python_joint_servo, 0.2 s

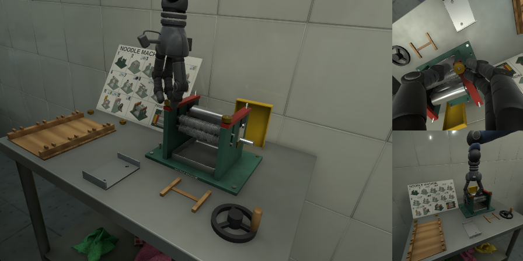R joints 83 59 -101 107 -74 -9 106, 675 -412 998, 0 1 -100, 86 51 0, 30, tips 0 -27 176, 15 26 178, -15 25 178. Torso joints 922. Camera 60 -482 1193, 91 -1 -42, 3 -100 8
arm.servo_j([1.444, 1.038, -1.767, 1.860, -1.291, -0.150, 1.846])
arm.gripper.move(0.030)
arm.move_thumb(0.000, -0.027, 0.176)
arm.move_index(0.015, 0.026, 0.178)
arm.move_middle(-0.015, 0.025, 0.178)
torso.move(0.922)

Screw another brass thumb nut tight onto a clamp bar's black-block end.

arm.servo_j([1.477, 1.044, -1.769, 1.878, -1.314, -0.130, 1.861])
arm.gripper.move(0.028)
arm.move_thumb(0.000, -0.025, 0.176)
arm.move_index(0.015, 0.025, 0.177)
arm.move_middle(-0.015, 0.023, 0.178)
torso.move(0.923)
